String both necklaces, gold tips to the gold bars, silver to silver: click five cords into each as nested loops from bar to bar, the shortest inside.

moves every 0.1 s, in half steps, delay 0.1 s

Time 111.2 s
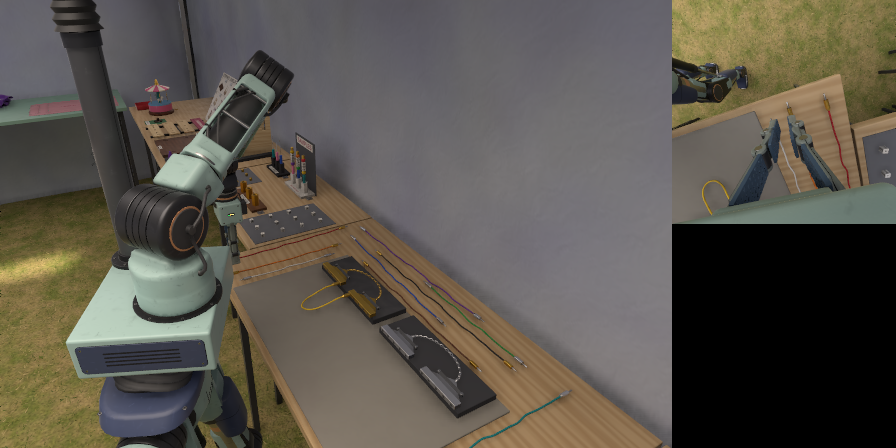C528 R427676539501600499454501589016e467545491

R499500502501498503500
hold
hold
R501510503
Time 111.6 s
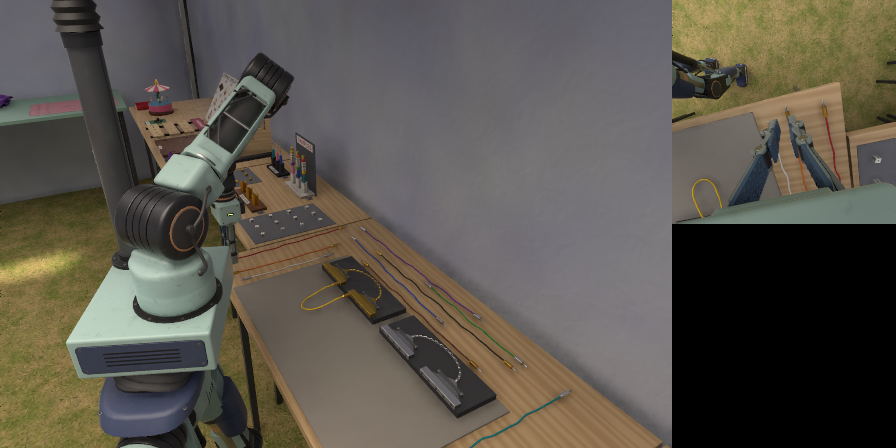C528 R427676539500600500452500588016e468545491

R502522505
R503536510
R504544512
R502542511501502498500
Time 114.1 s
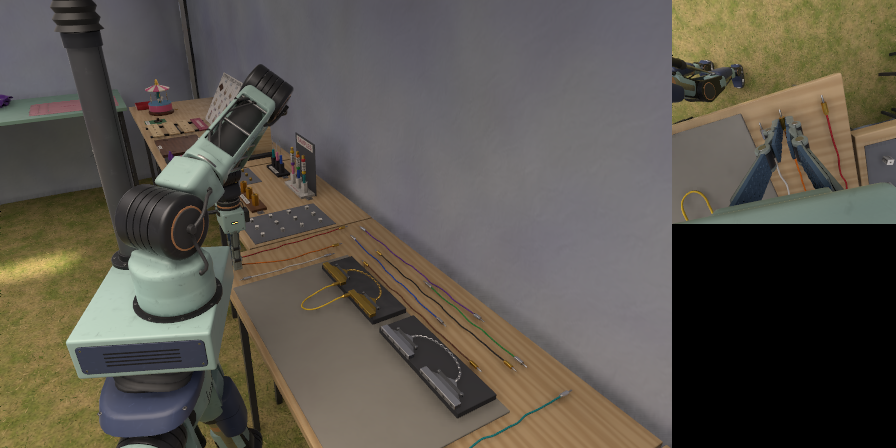C528 R434676545500600500473500596008e469547491

R583420545500586500500
R591424548498594499500
R593424549498594499500
R589424548500592500500
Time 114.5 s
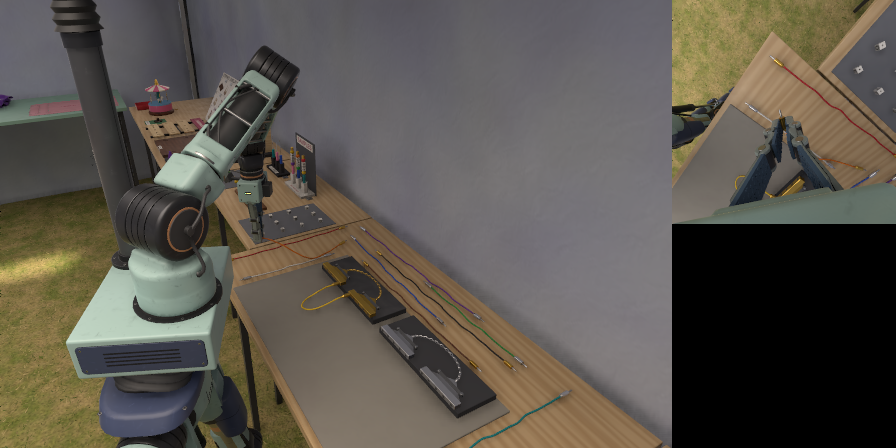C528 R453659556500600500540501592008e472540486

R590424546501592498500
R590424546503592499500
R587424547507592498500e505494493
R588424545511592498500e503490491
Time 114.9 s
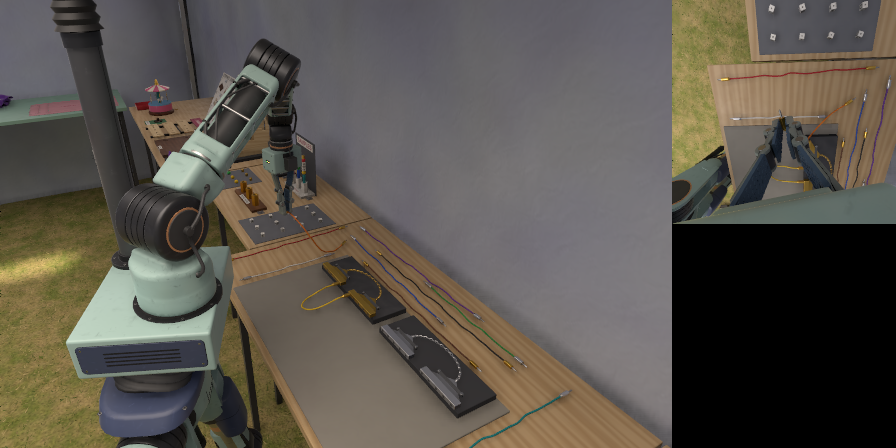C528 R470644564500600501585500552008e473537484

R589422543515594499500
R587420542523592500500
R589420541528592500500
R585420540531592503500
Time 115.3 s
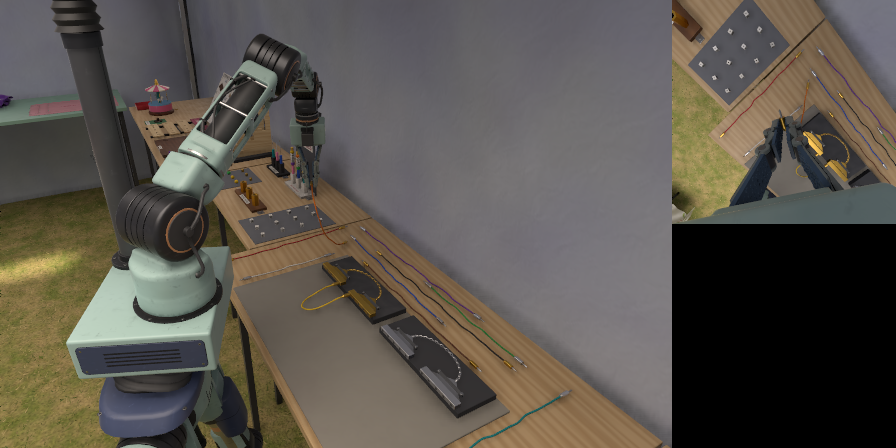C528 R490627574504599514599498484008e472533480

R583422541531590507500
R578426542531584509500
R573434539528576510500
R553452530523556508500
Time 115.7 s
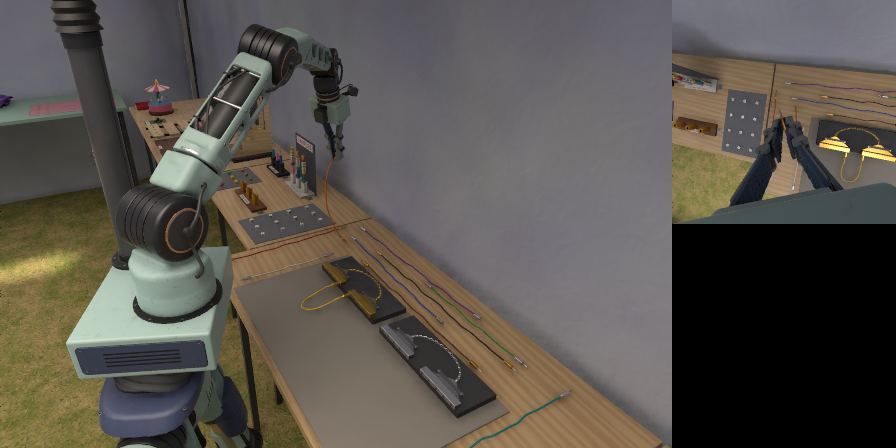C528 R508610582513594531567514427008e472530479

R532472518518534504500
R516486510510518502500
hold
hold
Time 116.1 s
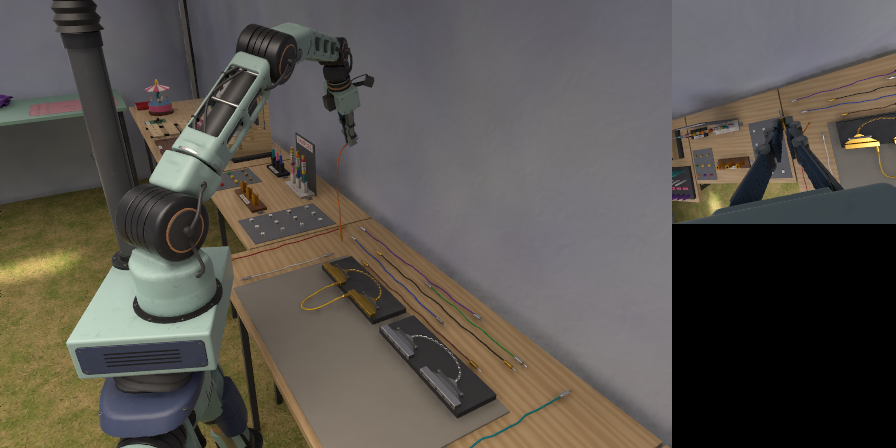C528 R514604586518591537548525416008e471530479

hold
hold
R499490497
R499478496503500499500
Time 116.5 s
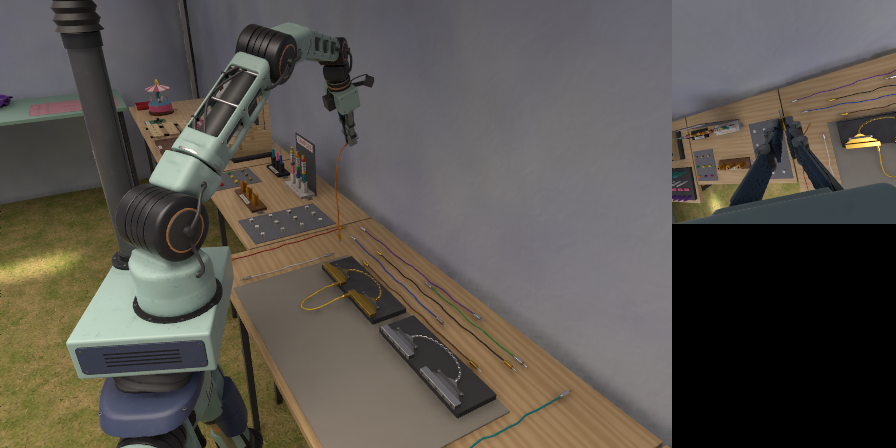C528 R514603586518591537548524416008e471529478

R498462487500500500500
R498452476495500502500
R500450466492500504500
R499460457488500504500
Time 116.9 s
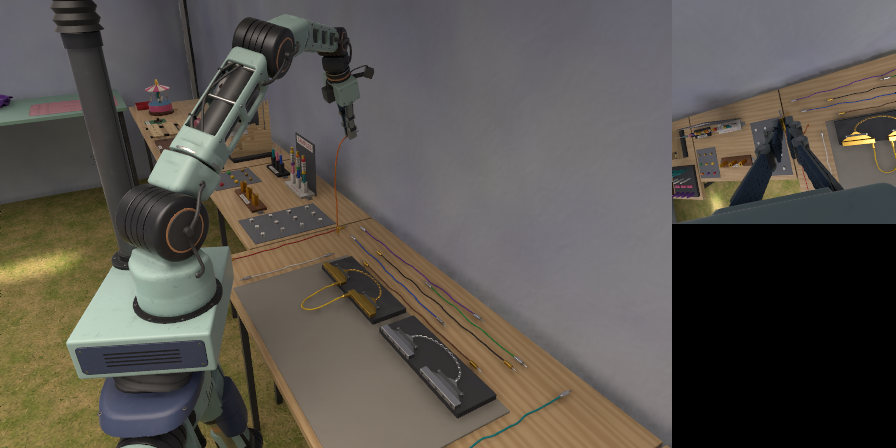C528 R514594581517592535548523416008e470525475

R497474445485500505500
R494488434483500506500
R495496420482500508500
R496502407479500510500
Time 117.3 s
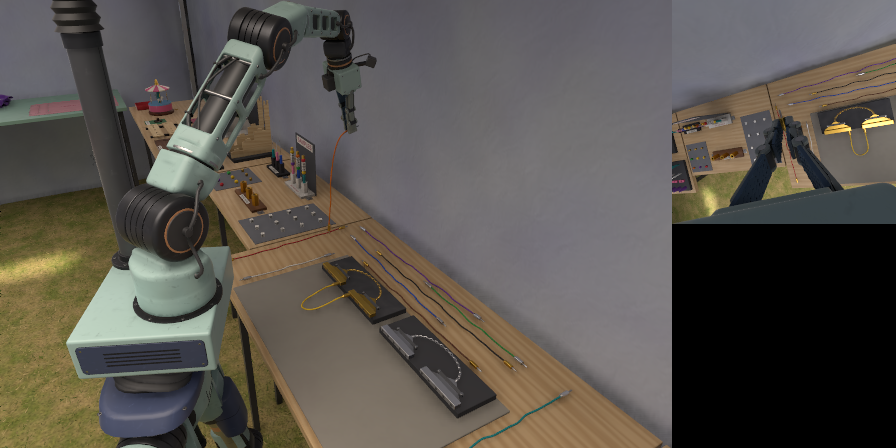C528 R513590569514596526548516414008e470520469

R494504395477500511500
R493504387474500512500
R493502380476500513500
R492504376479500511500
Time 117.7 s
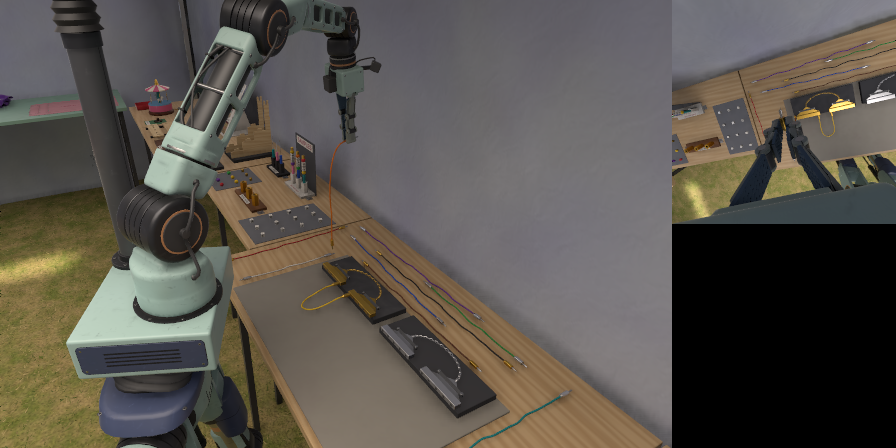C528 R511591546506599510547506412008e469512459

R491502373484500509500
R489502373489500507500
R489500374492500505500
R490502375492500505500
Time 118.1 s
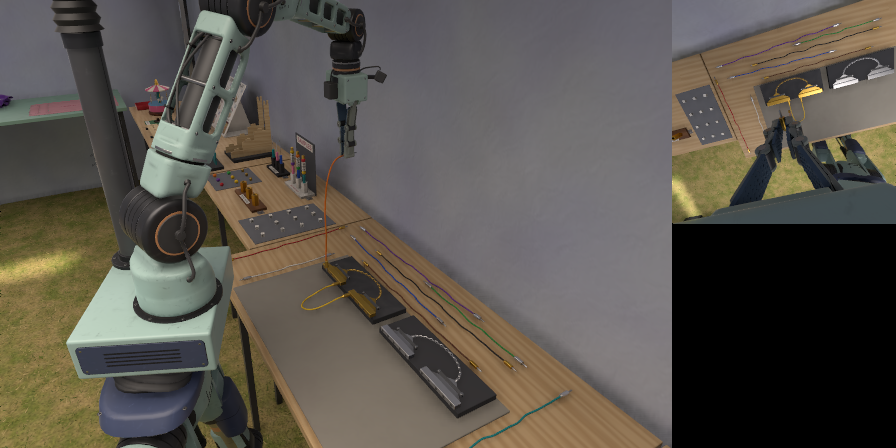C528 R509592515500600500546500411008e462502443

R493504387493500508500
R494510394493500508500
R495524409491500507500
R495538420491500507500
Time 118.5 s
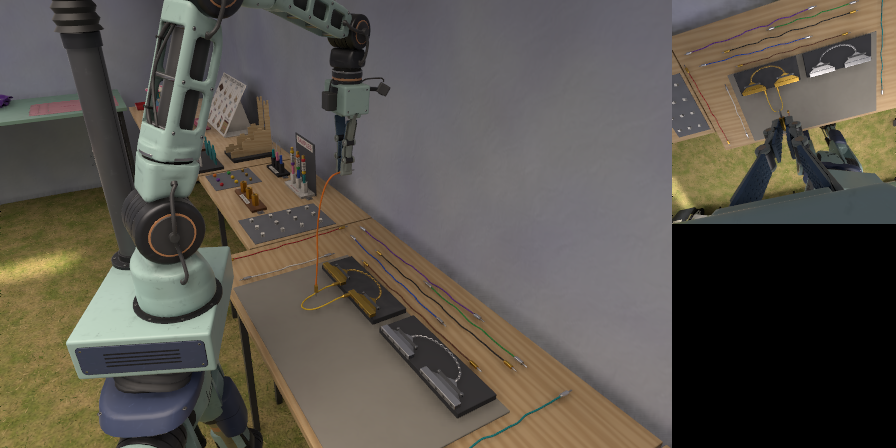C528 R507593494496600496546499411008e455497433

R497548433493500506500
R498552442496500505500
R497542456496500505500
R496530469
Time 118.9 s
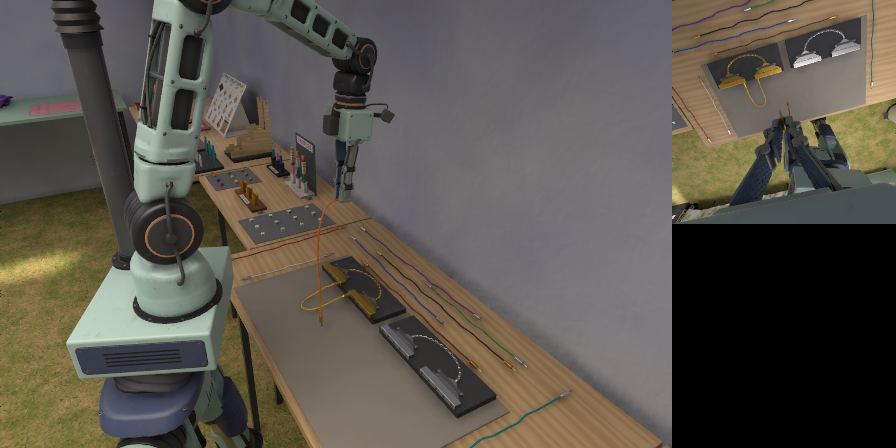C528 R506604480491599492546497411008e455497431

R487526489
R472530507
R447550528499500497500
R427572541502500494500
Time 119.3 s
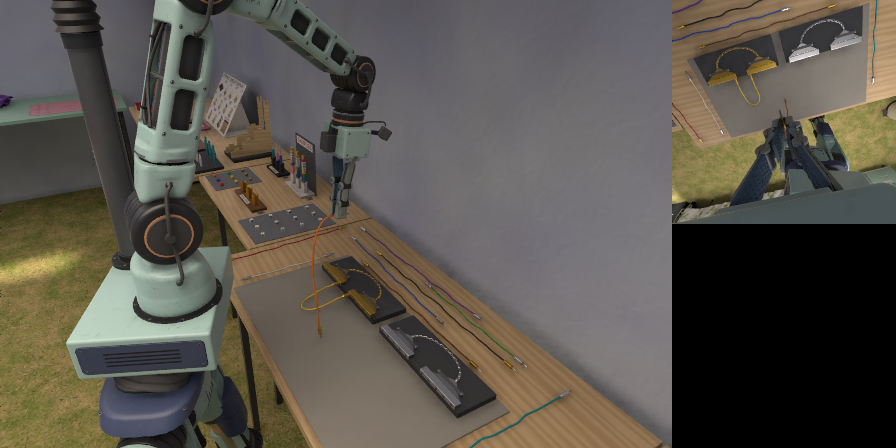C528 R502611479490599491546497411008e455497432

R421584554505500491500
R422588567508500490500
R436588581510500491500
R453588594511500493500
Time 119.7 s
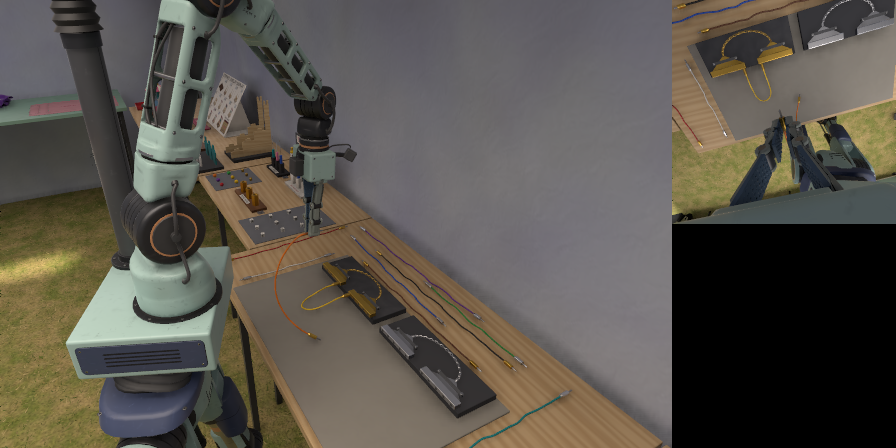C528 R485629491497600494546496411008e458500441

R474590601510500495500
R493594602
R510606583505500498500
R524620562
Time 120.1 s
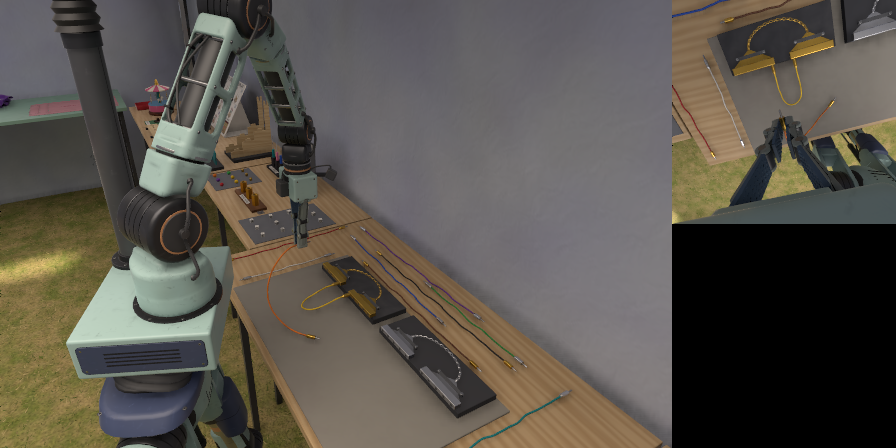C528 R481653514500600499546499411008e467514463

R529622543
R528614527
R522584516503500499500
R516554510
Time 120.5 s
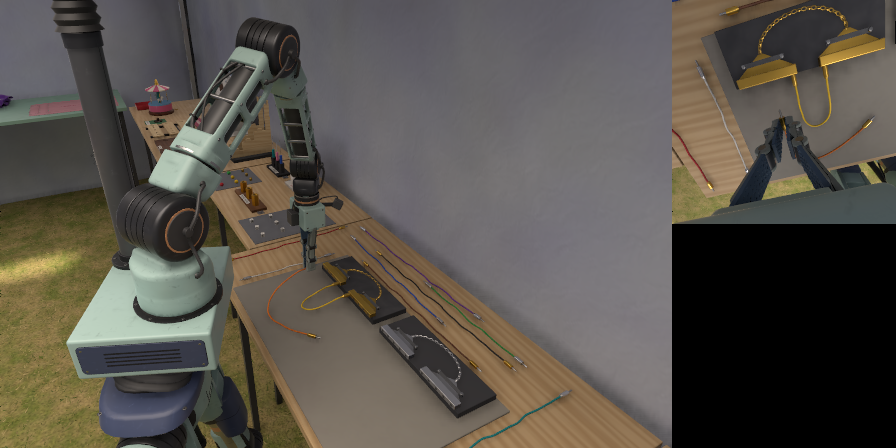C528 R485675521500600499546500411008e475532478

R509524505
hold
hold
hold
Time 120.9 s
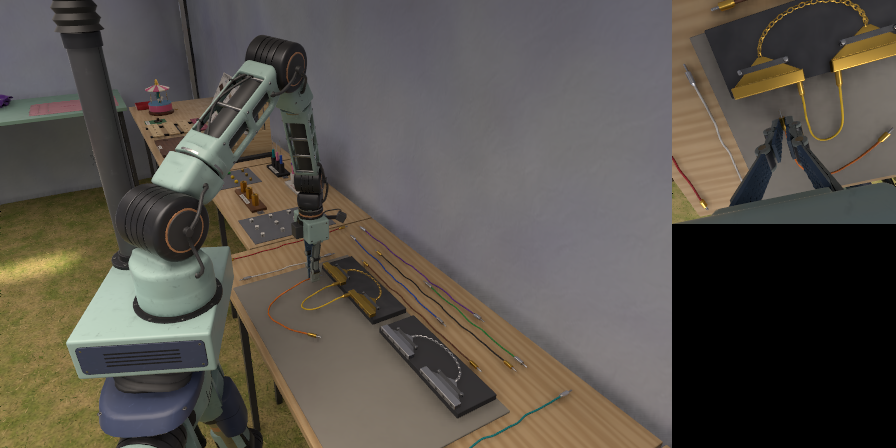C528 R487680522500600500546500411008e475534480

R503500499
hold
R503500499
hold
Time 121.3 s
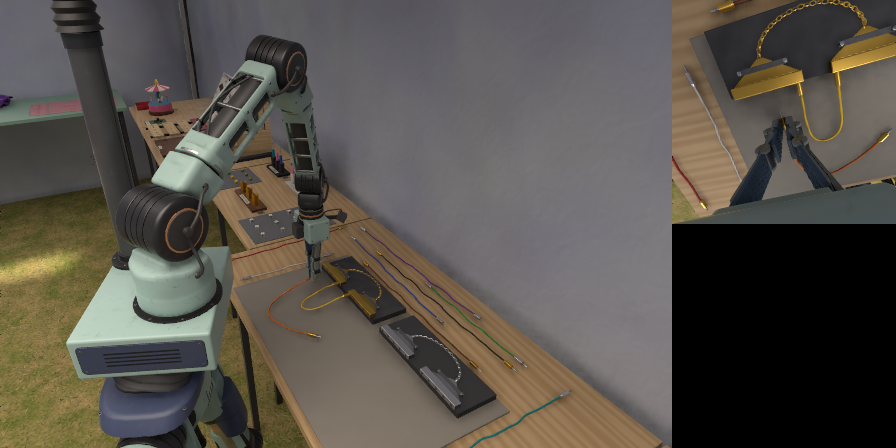C528 R487680522500600500546500411008e475534480

hold
hold
R511504500
R520510497
R529514496
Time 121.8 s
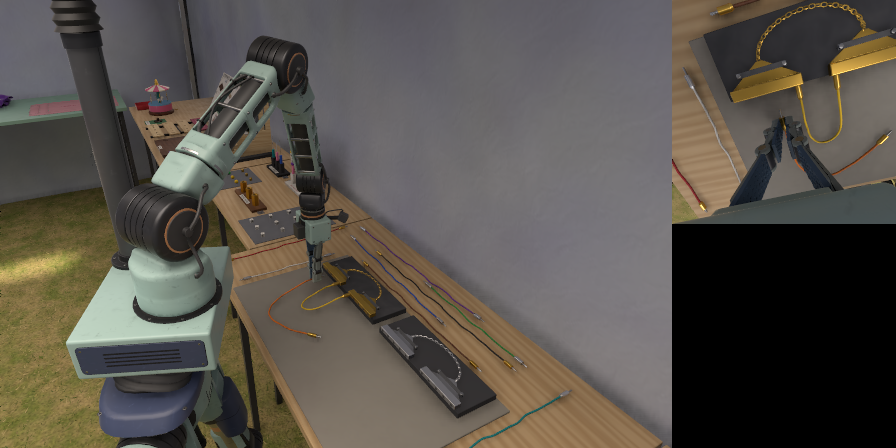C528 R489681521500600500546500411008e477535479

R531514496
R527508501
R521502508
R520500509
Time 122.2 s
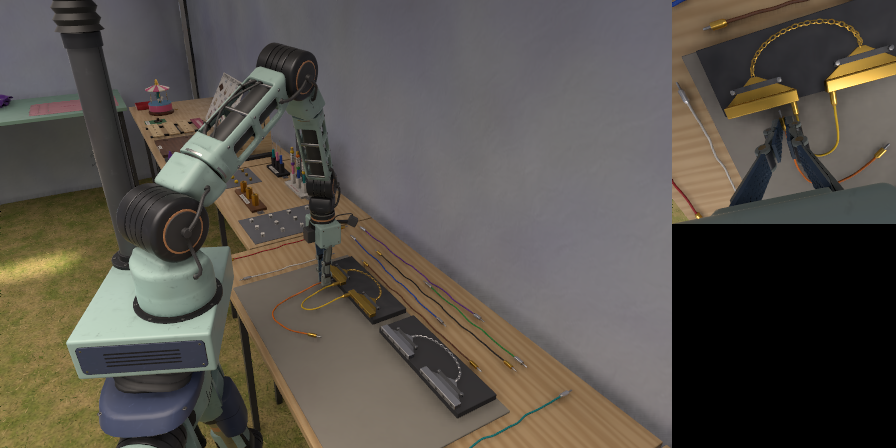C528 R495683522500600500546500411008e481538479

R518500509e517510495
R519500511503500497500
R525498513504500495500
R527498514504500495500
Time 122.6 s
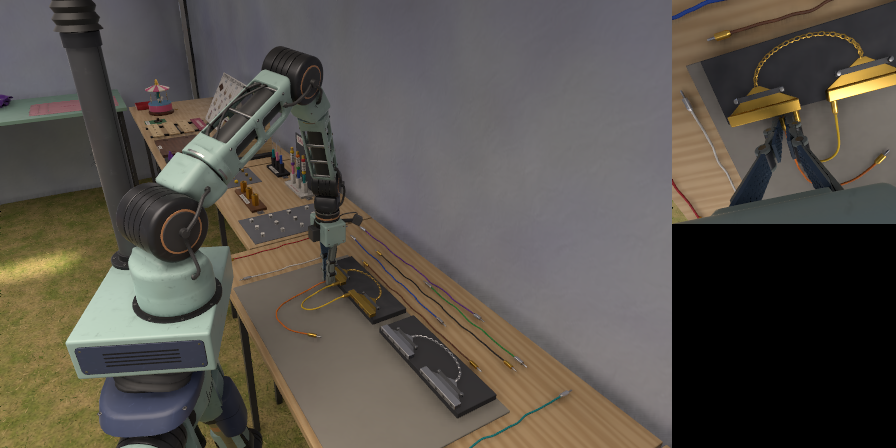C528 R497683523500600500547500412008e483539478

R532498518505500493500
hold
hold
R509498505503500497500
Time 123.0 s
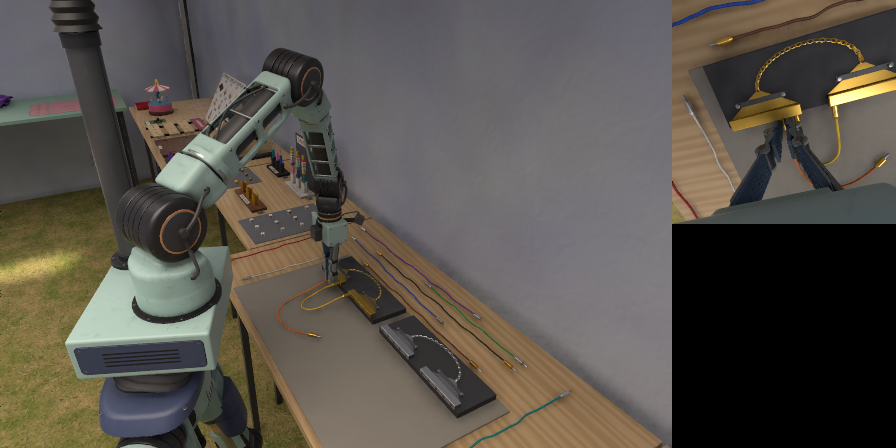C528 R499683524501600500547500412008e483540478

R498498499502500501500
R496498499
R496498499500500500500
hold
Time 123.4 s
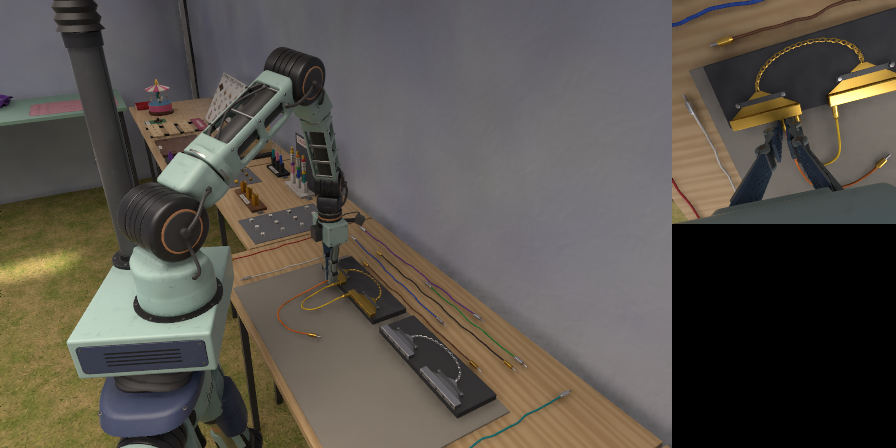C528 R499683524500600501547500411008e483540478

hold
R496498499499500502510
R496498499499500502505
hold
hold
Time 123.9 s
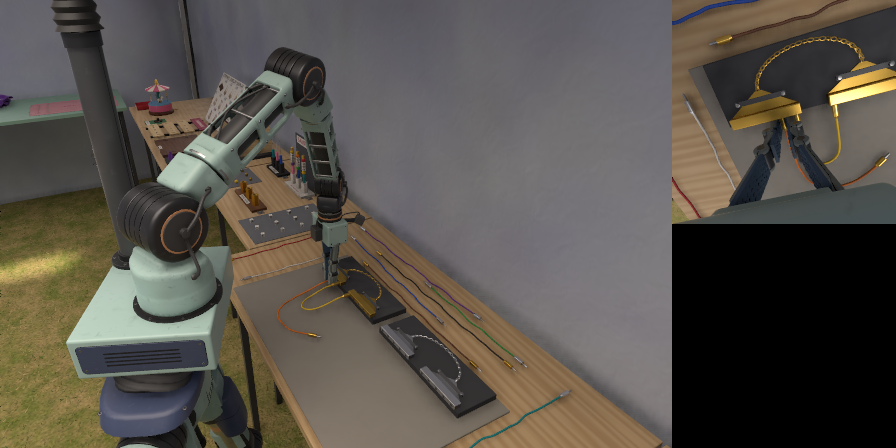C528 R498683524500600501547501412018e484540478

R501492498
R501476498
R497460480498510499500
R491452448498524499500
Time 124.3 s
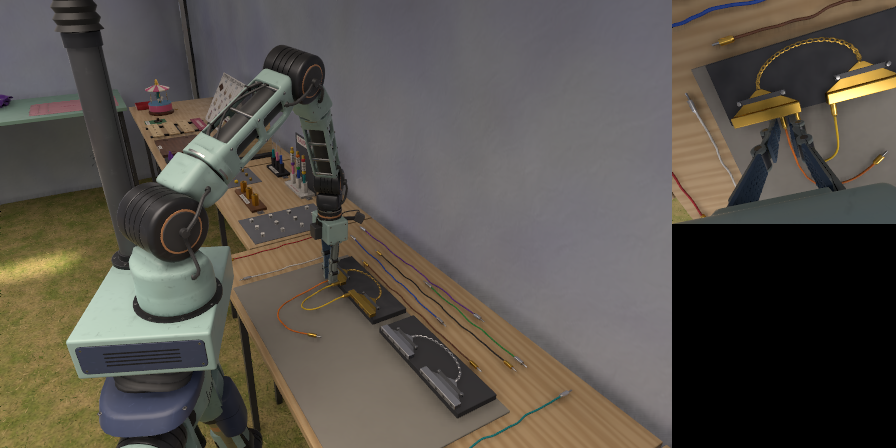C528 R498679523500600500546500411013e482535476

R488456417500538500503
R487468391500548500500
R484484381500552500500
R482496376500554500500
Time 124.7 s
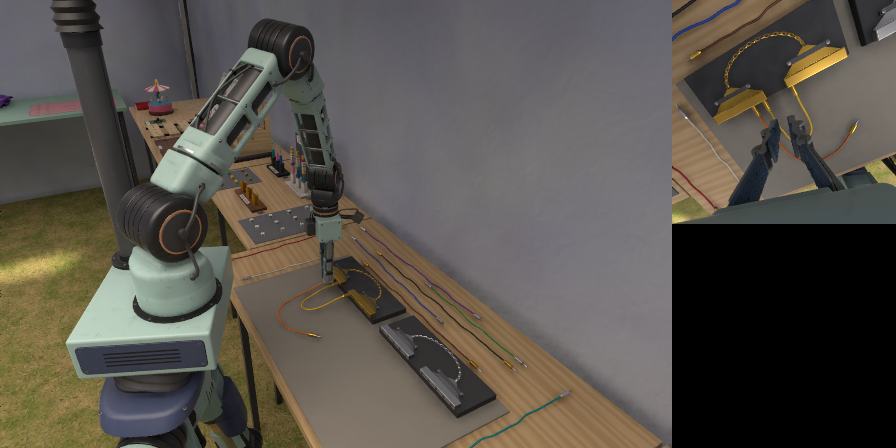C528 R495671500500600501511501401016e477522466

R483508383497552501500
R486516388497550501500
R488516410497540501500
R490512439497528501500
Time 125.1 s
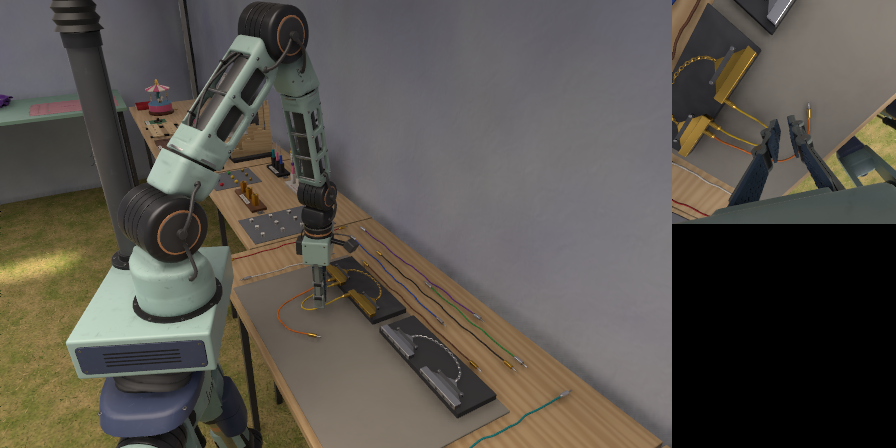C528 R492673478500600501479501402016e478518460

R495508466498516499500
hold
hold
hold
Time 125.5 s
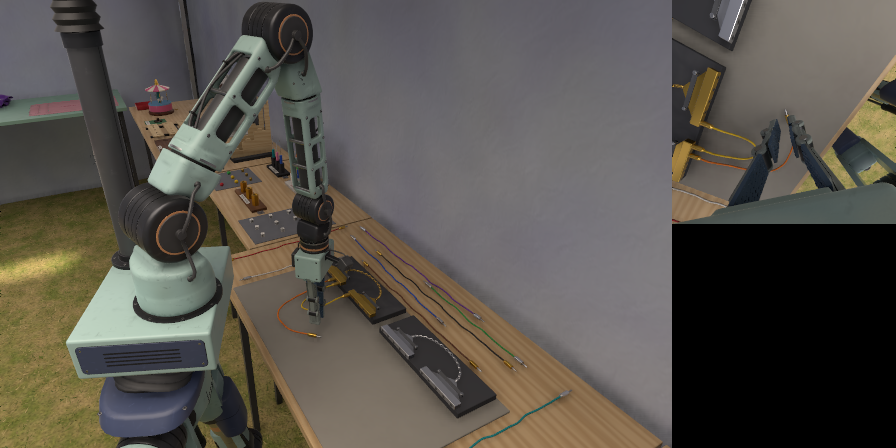C528 R491674472501600500468500405016e479518460

R500500500
hold
hold
R497500501
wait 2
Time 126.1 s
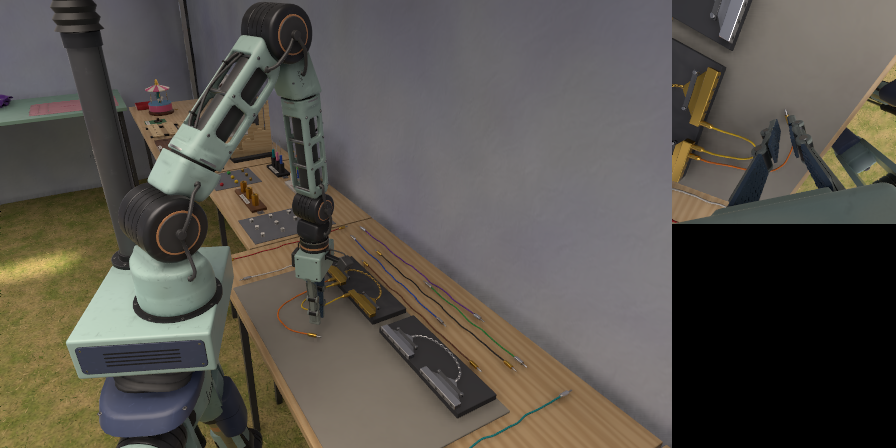C528 R491674472500600500469500405016e478518460

hold
R496510501
R492520499
R486534497
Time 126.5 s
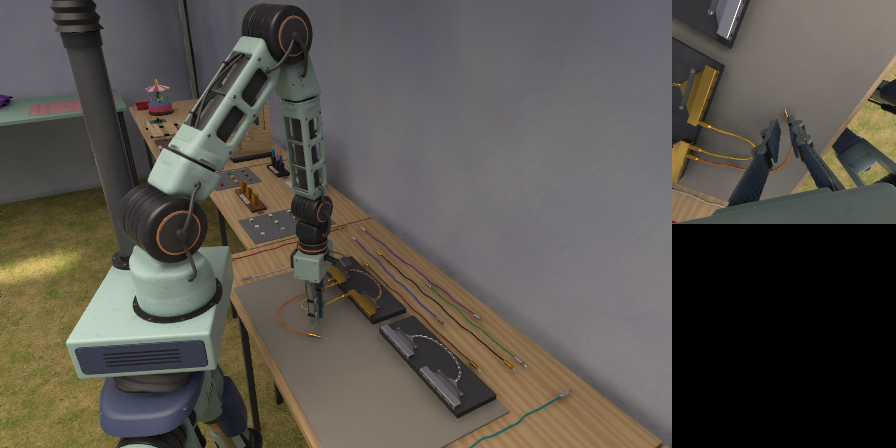C528 R489677472500600500469500405016e479520462

R482544498
R485542499
R492532499
R496524499
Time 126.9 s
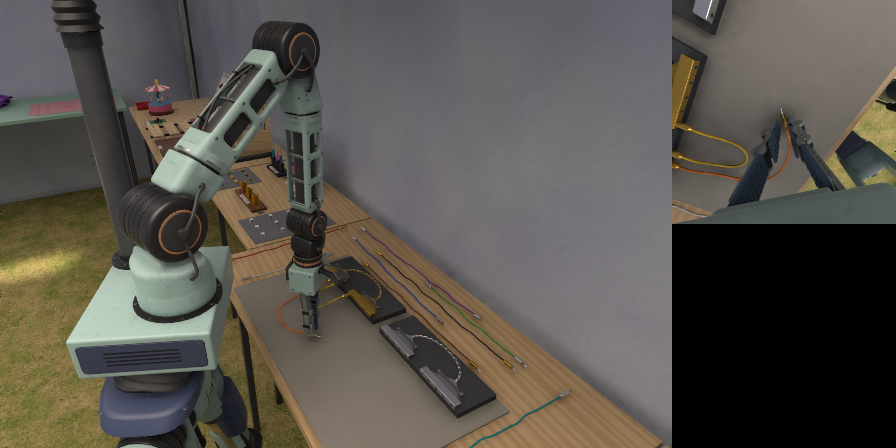C528 R487686472500600500469500405016e482528469

R500518500
R500510500
hold
R500504500499500502484
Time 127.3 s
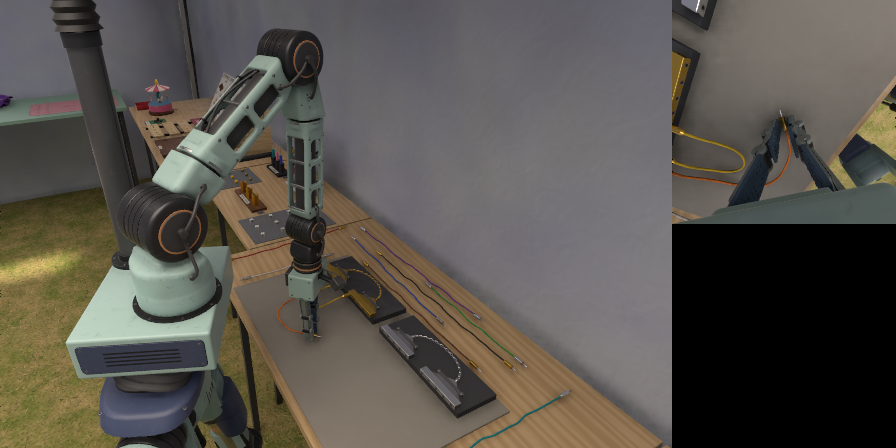C528 R487687472501600500469500405016e483530470

hold
R499504497
R498504495500500500500
hold
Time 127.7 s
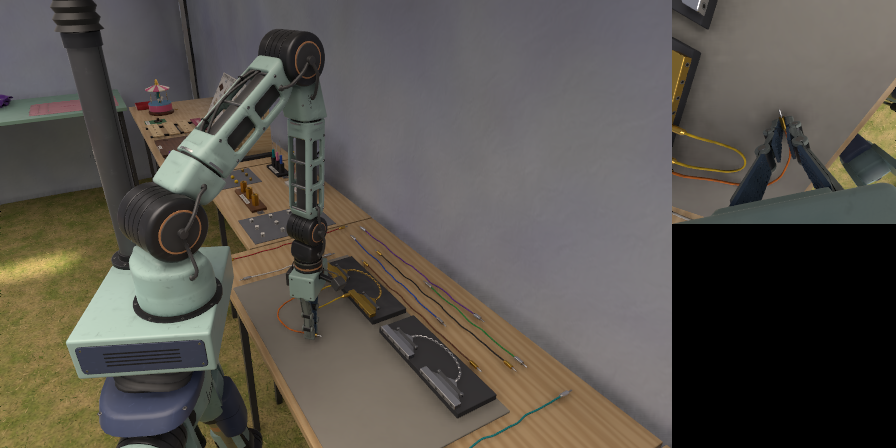C528 R487687472500600501469501405008e484530469

hold
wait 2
R499490497
R501478503497494501500
R512470526500476500500
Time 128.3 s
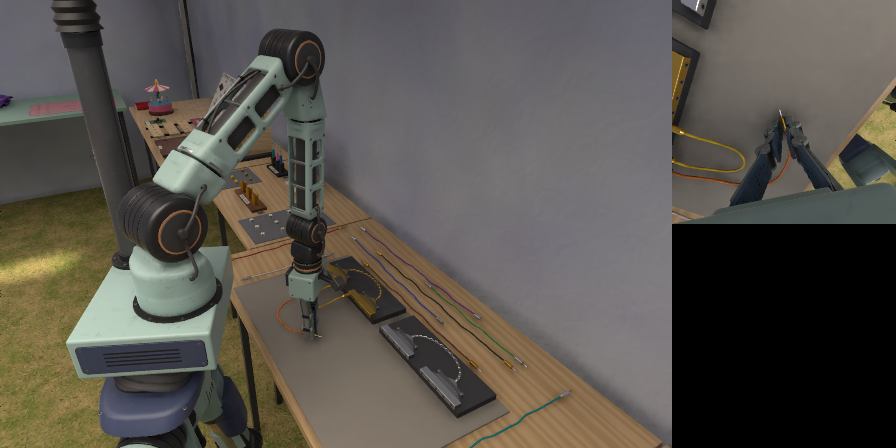C528 R487686472500600500469500405008e482528468

R524470551500456500500
R531480567500444500500
R536490575500436500500
R537496573500436500500
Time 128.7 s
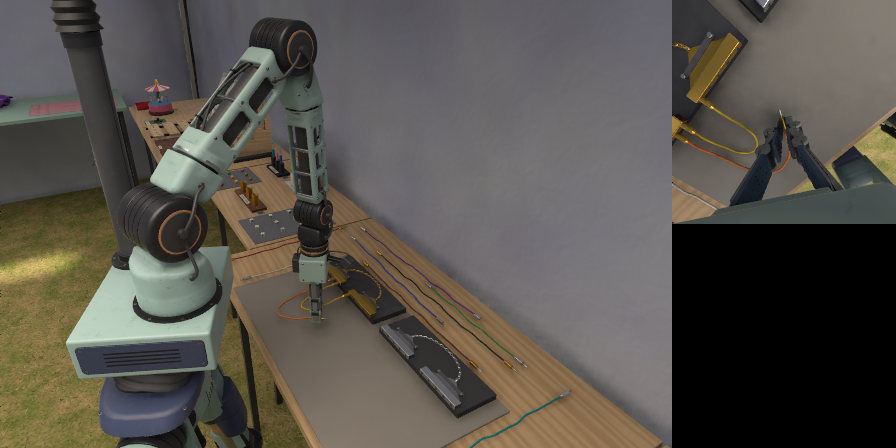C528 R493681485500600500510500401008e481526467

R536496571502438501500e527518495
R525496554503454499500e524516492
R515498533503470499500e515512495
R507500515
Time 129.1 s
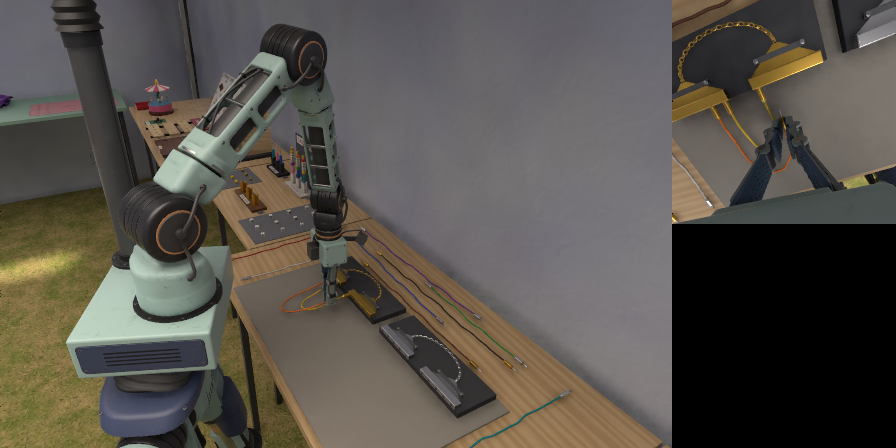C528 R499680497500600500543500410008e486529466

R502500505500496500500
hold
hold
R510506497
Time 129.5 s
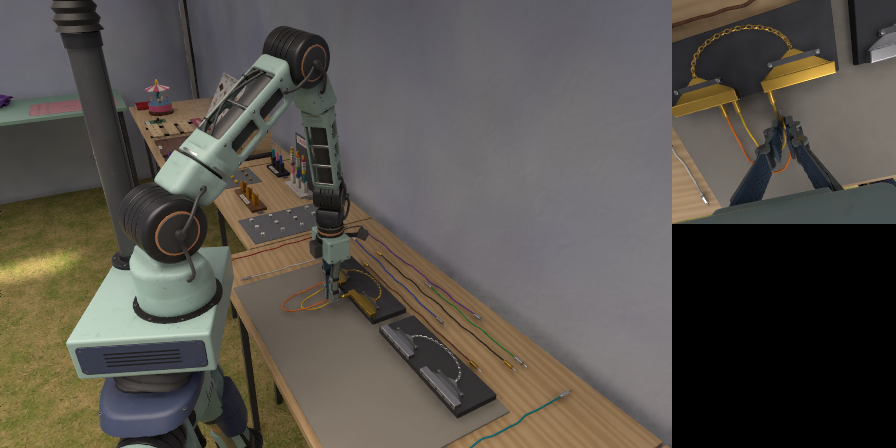C528 R499680498500600500546500411008e486529466

R519510494
R527514495
R531514496
R527508501
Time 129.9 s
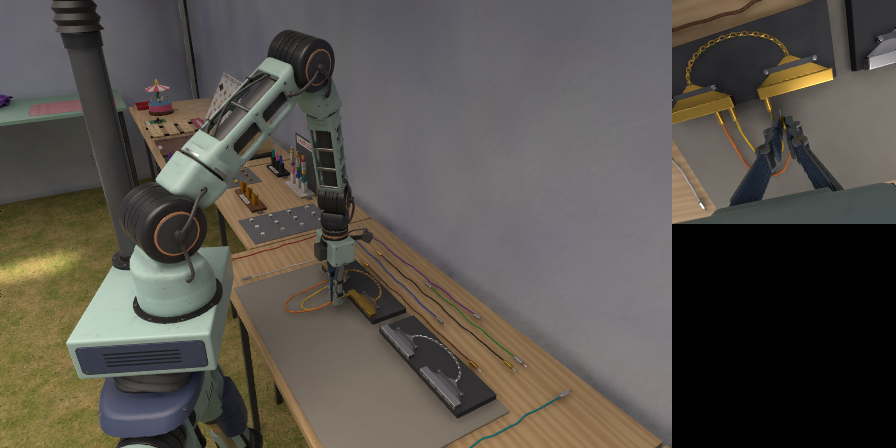C528 R504682497500600500546500411008e490532465

R523502506
R518500509
R517500511
R519500511501500496500
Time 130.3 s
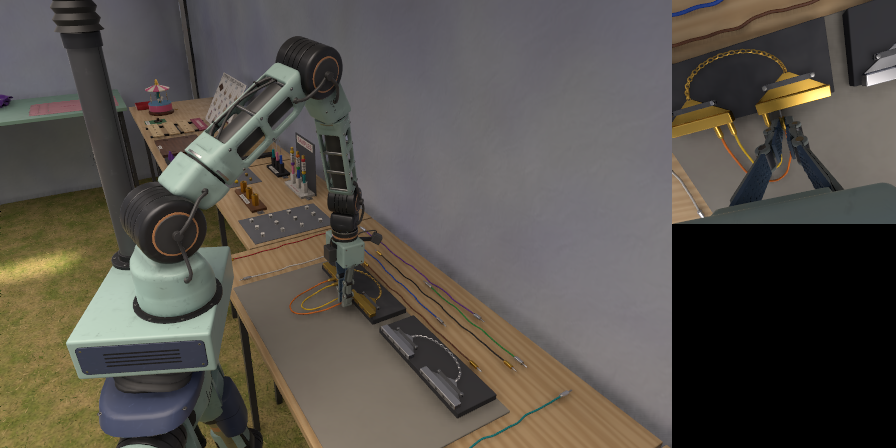C528 R508683498500600500546500411008e492534465

R523498513
R525498513504500495500
R530498517505500493500
R528498517
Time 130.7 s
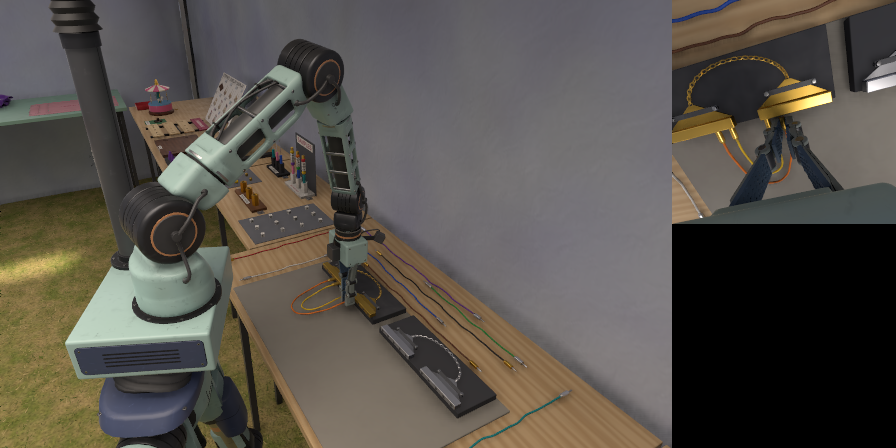C528 R511683499501600500547500412008e492535465

R519498511
R509498505503500497500
R498498499502500501500
R494498498
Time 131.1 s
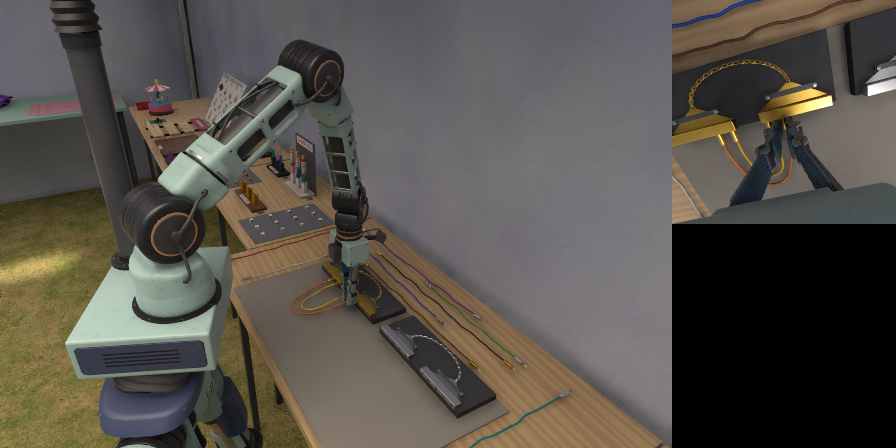C528 R511683499501600500547500412008e493535465

hold
hold
R496498499499500502510
R496498499499500502505
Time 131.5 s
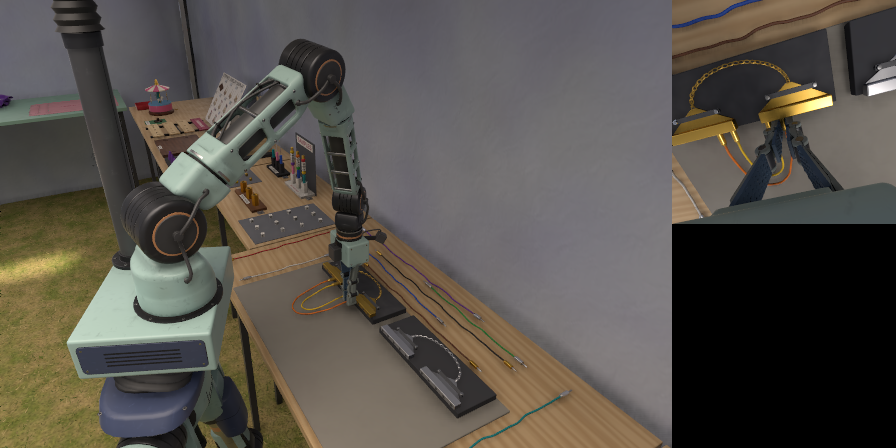C528 R511683499501600501547500411008e493535464

hold
hold
R500492500
R497474501
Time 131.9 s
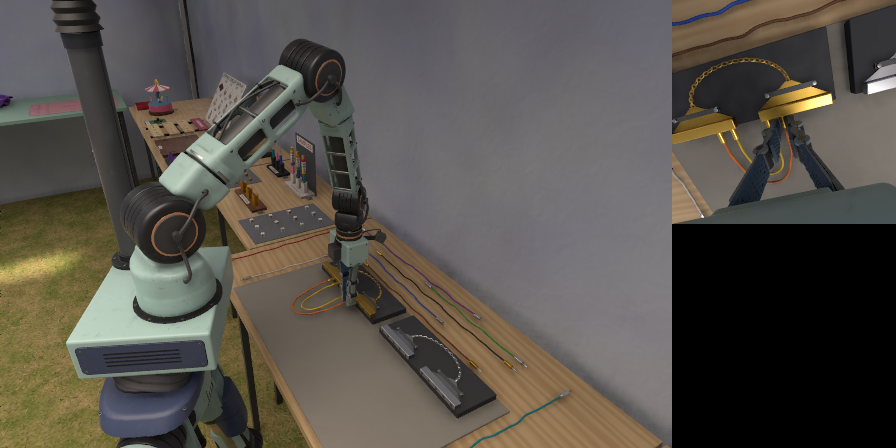C528 R510683499500600500547500412013e492534464

R481460512500482500503
R451456529500452500500
R426462545500426500500
R414474554500412500500
